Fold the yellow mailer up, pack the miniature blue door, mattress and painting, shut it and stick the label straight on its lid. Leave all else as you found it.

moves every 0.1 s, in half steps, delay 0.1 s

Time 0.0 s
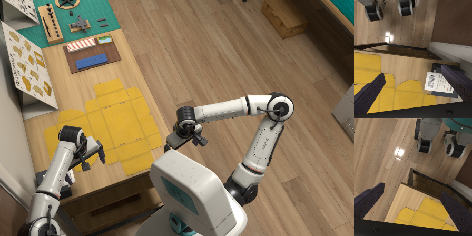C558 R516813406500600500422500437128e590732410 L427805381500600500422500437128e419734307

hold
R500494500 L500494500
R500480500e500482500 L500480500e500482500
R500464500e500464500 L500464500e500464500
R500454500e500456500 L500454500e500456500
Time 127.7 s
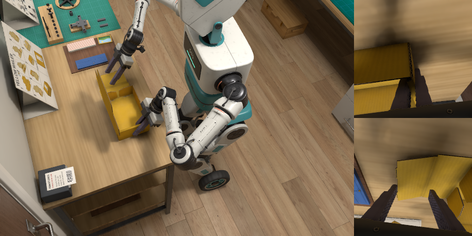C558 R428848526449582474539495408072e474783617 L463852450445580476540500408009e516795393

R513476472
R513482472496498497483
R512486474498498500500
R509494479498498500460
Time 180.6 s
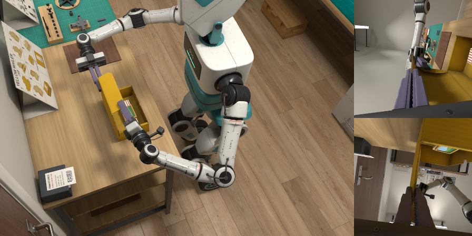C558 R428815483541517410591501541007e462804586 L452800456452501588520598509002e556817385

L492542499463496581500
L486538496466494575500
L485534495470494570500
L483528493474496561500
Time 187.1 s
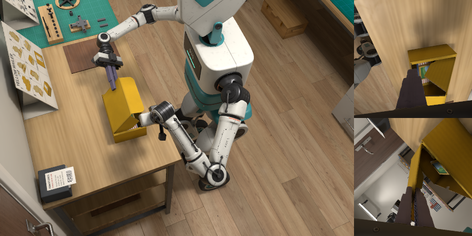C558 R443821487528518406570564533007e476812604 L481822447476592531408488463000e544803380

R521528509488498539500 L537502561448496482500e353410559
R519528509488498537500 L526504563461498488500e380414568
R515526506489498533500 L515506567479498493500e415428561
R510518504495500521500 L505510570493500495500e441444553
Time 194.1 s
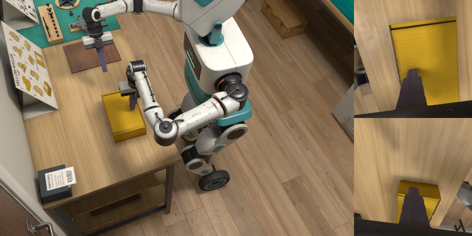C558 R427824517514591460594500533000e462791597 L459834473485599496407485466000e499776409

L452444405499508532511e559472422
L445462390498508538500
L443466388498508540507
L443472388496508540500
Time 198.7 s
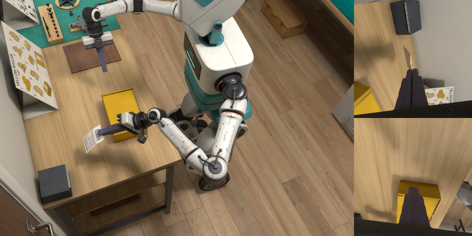C558 R427823517514591460594500533000e462791597 L433814431413550498451415483000e541783376

R511508445 L542500626504498488500e393502558
R513510433 L543500624504500490500e393500572
R515510434 L543502620502500490500e395504588
R515508434 L551516612501498492500e408518591
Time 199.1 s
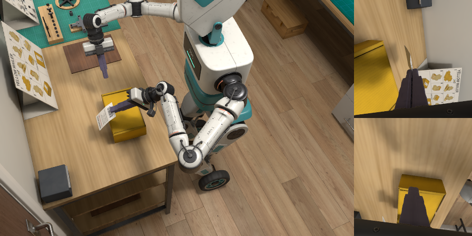C558 R429825507514591460594500534000e459792591 L443814459418557499445419480000e519785388

R512508437 L556530592e432526584
R506504461 L536522552
hold
L502502500
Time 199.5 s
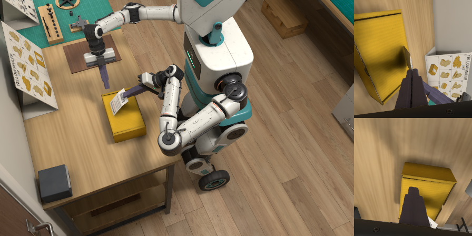C558 R431827494514591461594500533000e456793582 L453818478419559498442421479000e503789405

L500500498
hold
hold
hold
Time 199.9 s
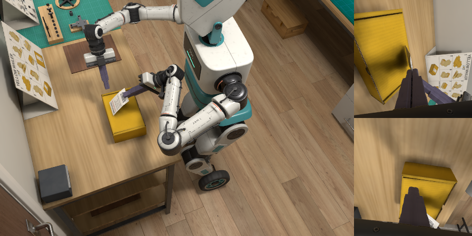C558 R431827494514591460594500533000e456793582 L453819478420559499442421479000e503789405

R502498500
L500500498
R500500500
hold
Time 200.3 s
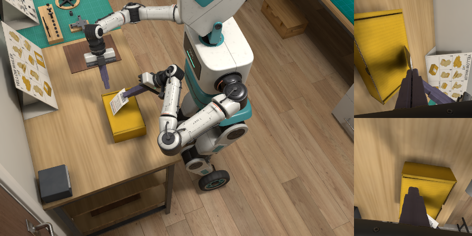C558 R431826494514591460594500533000e456793582 L453819478420559499442421479000e504789405

hold
R507504479 L505524505500500498500
R513508458 L511546508503500496500
R514512450 L513550506503500496500
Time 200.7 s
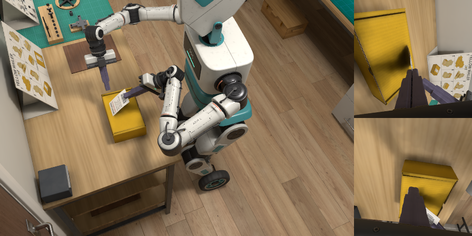C558 R433827491514591460594500534000e456793581 L454822479420560499441422479000e504790405

R516512452 L515544505501500494500
R516516454 L513534506501500492500
R515520456 L510524504503500492500
R515524458 L508520503503500492500
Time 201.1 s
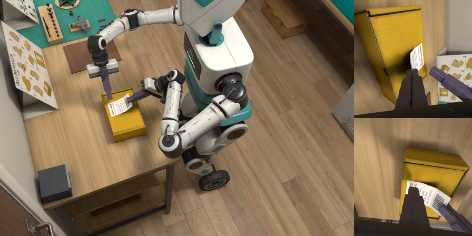C558 R436830481514591460594500534000e455794573 L457831480423564500438425478000e505795406

R514528464 L506518503
R508528477 L504510501500502498500
R501524492 L500504500
R500522500e501504506 L500500500
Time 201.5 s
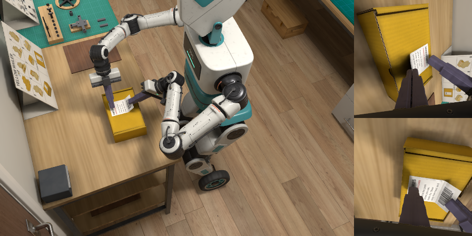C558 R438836474514591460594500533000e455797567 L458834480425566501436427477000e506797405

R500520502 L500500500500500500514
R500516502
hold
hold
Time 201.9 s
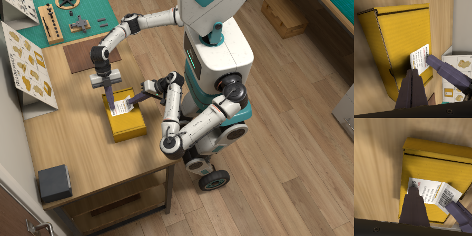C558 R438838474514590459594500534000e456798568 L458834480425566501435427477000e506797405

hold
hold
hold
hold
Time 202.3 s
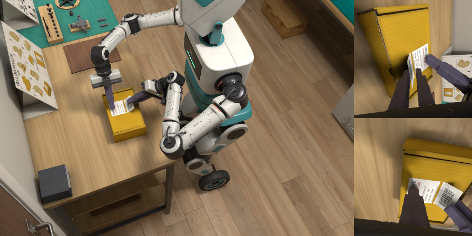C558 R438838474514590459594501534000e456798568 L458834480425566501436427477014e506797405

L508500503504500490500
L517500507507498481500
L525500508511498469500e496486497
L530496503515500460507e504484488
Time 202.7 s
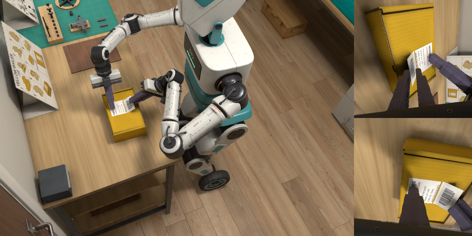C558 R438838474514590459594500534000e456798568 L460834481430571502431432475014e506797405

L538478476515500456500
R500514502 L545464445518502454514
R500500502 L535470419518502452500
R506484503 L520480402515500456515
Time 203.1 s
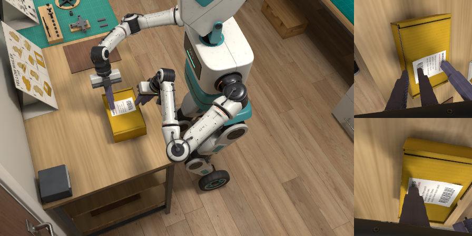C558 R438838474514590459594500533000e456798568 L470828474460590514412465468028e511792397

R529476511 L514484399508500473500
R551480520 L516486399504500490507
R544502517 L514488399
R525522508 L513490397498498500508
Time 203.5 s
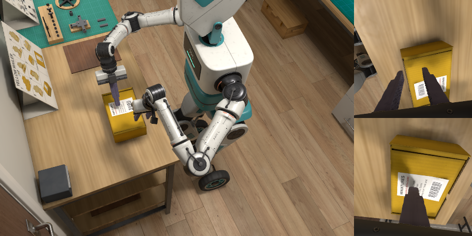C558 R445834477514591460594500533000e456797571 L473825451475595520407483467042e528789383

R512528502 L513490397
R504524501 L511490405
R500516500 L507494442
R500514502
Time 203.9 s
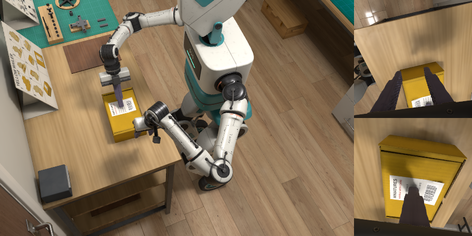C558 R448838478514590460594500533000e457800574 L475822432475595519407483466050e546786374

R500498502 L498502500
R504482503
R527472508
R550478518
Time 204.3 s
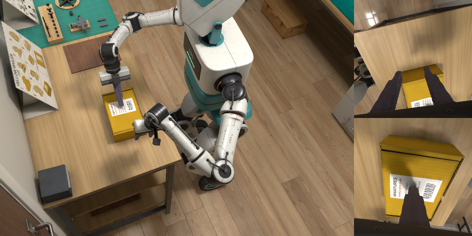C558 R448837478514591460594500533000e457799574 L476822429475595519407483466050e548785374

R544502517
R525522508 L500500500
R510530504
R504526501
